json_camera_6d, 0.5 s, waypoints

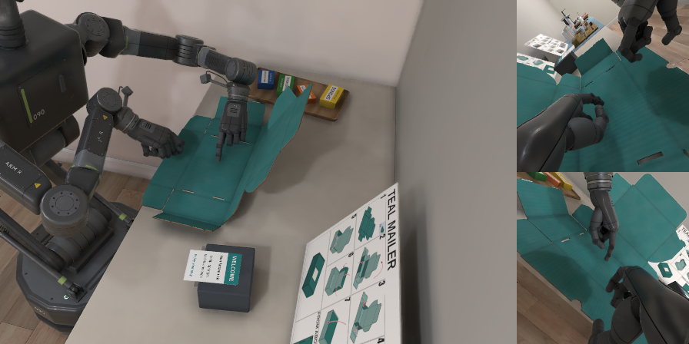R -263 -44 1224, 13 72 68, 99 -3 -16, 30, tips 16 16 107, 16 78 108, 6 44 74, -10 40 66, -22 39 60. L -91 -75 1278, -6 77 64, 14 -62 77, 0, tips 32 -78 95, 29 -110 121, 5 -40 64, -10 -38 59, -22 -37 54. Base. Camera 1674, 4 -70 -71
{"right": {"position": [-0.263, -0.044, 1.224], "rotation": [0.098, -0.692, 0.716, 0.986, -0.028, -0.162], "gripper": 0.030, "thumb": [0.016, 0.016, 0.107], "index": [0.016, 0.078, 0.108], "middle": [0.006, 0.044, 0.074], "ring": [-0.010, 0.040, 0.066], "little": [-0.022, 0.039, 0.060]}, "left": {"position": [-0.091, -0.075, 1.278], "rotation": [-0.988, -0.138, 0.074, 0.145, -0.623, 0.769], "gripper": 0.000, "thumb": [0.032, -0.078, 0.095], "index": [0.029, -0.110, 0.121], "middle": [0.005, -0.040, 0.064], "ring": [-0.010, -0.038, 0.059], "little": [-0.022, -0.037, 0.054]}, "base": [0.000, 0.000, 0.000]}

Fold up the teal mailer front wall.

{"right": {"position": [-0.261, -0.041, 1.228], "rotation": [0.124, -0.697, 0.706, 0.983, -0.009, -0.182], "gripper": 0.030, "thumb": [0.016, 0.016, 0.107], "index": [0.016, 0.078, 0.108], "middle": [0.006, 0.044, 0.074], "ring": [-0.010, 0.040, 0.067], "little": [-0.021, 0.039, 0.060]}, "left": {"position": [-0.090, -0.074, 1.279], "rotation": [-0.988, -0.137, 0.074, 0.144, -0.622, 0.770], "gripper": 0.000, "thumb": [0.032, -0.078, 0.095], "index": [0.029, -0.110, 0.121], "middle": [0.005, -0.040, 0.064], "ring": [-0.010, -0.038, 0.059], "little": [-0.022, -0.037, 0.054]}, "base": [0.000, 0.000, 0.000]}
